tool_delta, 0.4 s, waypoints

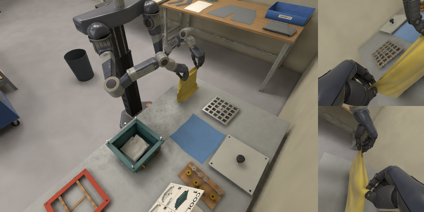R 111 719 850, 12 99 5, 92 -13 38, 0, tips 17 47 123, 21 62 125, 3 50 126, -12 50 121, -28 52 110. L 238 739 997, 11 98 -14, -62 18 76, 0, tips 17 -43 122, 21 -58 126, 4 -55 125, -12 -51 122, -28 -53 109. Base. Camera 916, -4 76 65, 100 5 0

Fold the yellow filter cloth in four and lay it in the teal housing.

R507500458496498515501t501518492i499489496m501492496r500500500l500501500 L502496456507501507500t500487495i499512496m500505498r500499500l500499500 B500500500
